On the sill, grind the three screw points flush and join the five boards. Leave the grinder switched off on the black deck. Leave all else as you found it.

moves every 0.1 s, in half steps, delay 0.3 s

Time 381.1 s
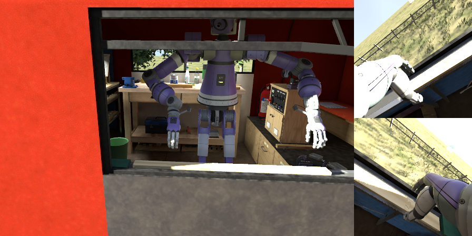C516 R499611528500600499494499400068t515505624i521588625m504589625r487589621e459537611 L676608525500600500506500600068t515495625i521412625m504412625r487411622e692517609

hold
hold
hold
hold
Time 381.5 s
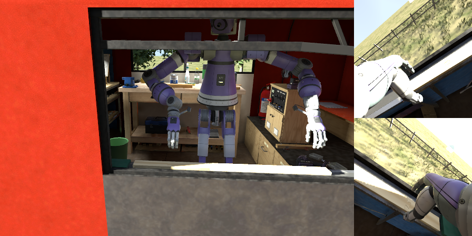C516 R499611528500600499494499400068t515505624i521588625m504589625r487589621e459537611 L676608525500600500506500600068t515495625i521412625m504412625r487411622e692517609

hold
hold
hold
hold
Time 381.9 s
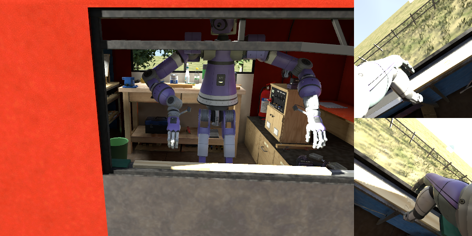C516 R499611528500600499494499400068t515505624i521588625m504589625r487589621e459537611 L676608525500600500506500600068t515495625i521412625m504412625r487411622e692517609

done
